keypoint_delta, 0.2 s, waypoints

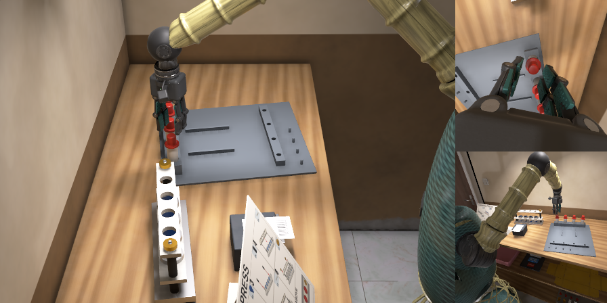R -164 922 1408, 1 100 0, -93 1 38, 40. Base. Camera 1088, -1 59 81, 100 2 0

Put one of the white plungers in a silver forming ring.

R496523502496501502504501498 B500500500
